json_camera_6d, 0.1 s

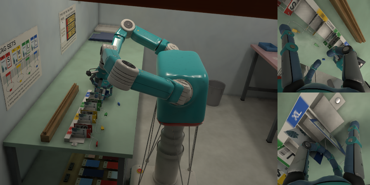R -218 29 1564, -25 89 38, 97 24 8, 0, tips 0 -5 110, 84 0 118, 0 6 110, -75 0 122. L -199 -29 1323, -27 75 60, -96 -28 -8, 24, tips 0 19 111, 94 0 111, 0 -19 111, -96 0 108. Base. Camera 788, 8 -88 -46
{"right": {"position": [-0.218, 0.029, 1.564], "rotation": [0.018, -0.388, 0.921, 0.967, 0.240, 0.082], "gripper": 0.000, "thumb": [0.000, -0.005, 0.110], "index": [0.084, 0.000, 0.118], "middle": [0.000, 0.006, 0.110], "ring": [-0.075, 0.000, 0.122]}, "left": {"position": [-0.199, -0.029, 1.323], "rotation": [-0.109, 0.596, -0.795, -0.955, -0.284, -0.081], "gripper": 0.024, "thumb": [0.000, 0.019, 0.111], "index": [0.094, 0.000, 0.111], "middle": [0.000, -0.019, 0.111], "ring": [-0.096, 0.000, 0.108]}, "base": [0.000, 0.000, 0.000]}

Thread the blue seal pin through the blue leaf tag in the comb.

{"right": {"position": [-0.218, 0.030, 1.565], "rotation": [0.016, -0.386, 0.922, 0.967, 0.240, 0.083], "gripper": 0.000, "thumb": [0.000, 0.003, 0.103], "index": [0.085, 0.000, 0.118], "middle": [0.000, -0.007, 0.099], "ring": [-0.075, 0.000, 0.122]}, "left": {"position": [-0.199, -0.029, 1.322], "rotation": [-0.109, 0.597, -0.795, -0.956, -0.284, -0.081], "gripper": 0.024, "thumb": [0.000, 0.019, 0.111], "index": [0.097, 0.000, 0.108], "middle": [0.000, -0.019, 0.111], "ring": [-0.096, 0.000, 0.108]}, "base": [0.000, 0.000, 0.000]}
